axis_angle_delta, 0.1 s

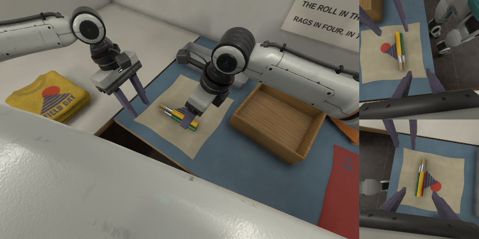R 416 94 83, 6 24 -97, 98 -22 0, 88. L 380 270 77, -2 -26 -97, -98 20 -3, 49. Base. Head 22 58. Camera 134 26 510, 49 20 -85, 37 -93 0

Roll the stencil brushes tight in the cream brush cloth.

right position: -0.8 -1.7 0.4; rotation: 0.98 -0.20 0.00 6.9; gripper: 9.4
left position: 0.0 0.0 0.0; rotation: 1.00 -0.08 -0.04 0.1
base: 0.0 0.0 0.0
